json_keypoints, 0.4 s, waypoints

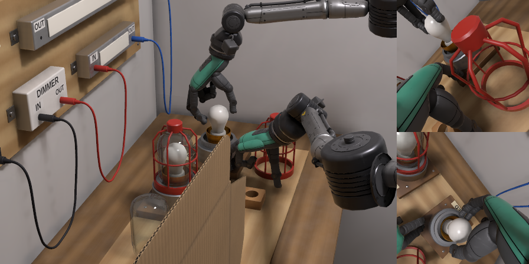R 615 -316 139, -32 -10 -94, 90 27 -34, 55, tips 14 12 124, 24 81 125, 6 82 125, -10 40 66, -21 39 59. L 509 -248 36, 8 -2 -100, -96 27 -8, 96, tips 15 12 123, 23 -106 124, 6 -106 125, -10 -41 67, -21 -39 60. Base. Camera 247 929 736, 28 -85 -45, -95 -31 -1
{"right": {"points": [653.9, -304.2, 252.2, 581.2, -326.1, 152.0, 649.0, -306.0, 126.6], "thumb": [14.4, 11.5, 124.3], "index": [23.8, 81.5, 124.9], "middle": [6.5, 81.8, 125.1], "ring": [-9.7, 40.0, 66.2], "little": [-21.4, 38.8, 59.4]}, "left": {"points": [499.4, -246.0, 155.3, 453.3, -232.5, 31.0, 564.6, -263.9, 40.5], "thumb": [15.1, 12.3, 123.0], "index": [23.2, -105.6, 124.3], "middle": [6.2, -106.3, 125.3], "ring": [-10.4, -40.6, 66.6], "little": [-21.1, -38.6, 60.4]}, "base": [0.0, 0.0, 0.000]}

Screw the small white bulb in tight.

{"right": {"points": [647.1, -290.5, 250.9, 592.9, -336.4, 148.8, 640.0, -297.2, 126.9], "thumb": [15.4, 19.5, 124.3], "index": [23.9, 76.5, 125.0], "middle": [6.4, 77.4, 124.6], "ring": [-9.7, 40.0, 65.2], "little": [-21.3, 39.3, 59.2]}, "left": {"points": [502.7, -245.4, 147.8, 452.5, -231.1, 25.1, 564.1, -262.5, 30.7], "thumb": [15.1, 12.0, 123.1], "index": [22.6, -105.7, 124.2], "middle": [6.5, -100.7, 127.4], "ring": [-10.4, -40.7, 66.6], "little": [-20.6, -38.4, 60.9]}}
